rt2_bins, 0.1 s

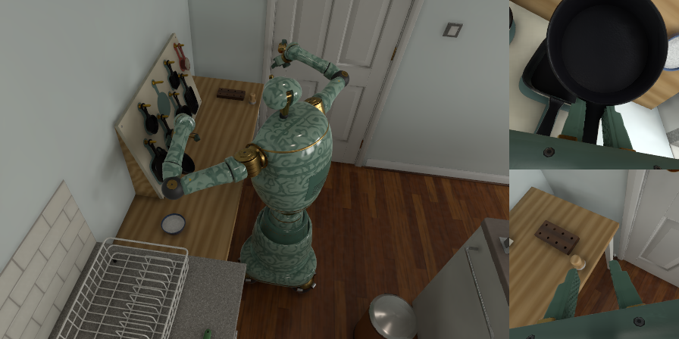R 512 -510 1091, 63 -19 -75, -28 -96 1, 38. L 445 363 1029, 26 30 -92, -74 68 1, 20. Base. Camera -561 1032 2218, 41 -54 -73, -76 -64 4

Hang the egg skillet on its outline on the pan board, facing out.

0 128 128 128 128 128 128 166 137 113 136 134 122 121 233 128 128 128
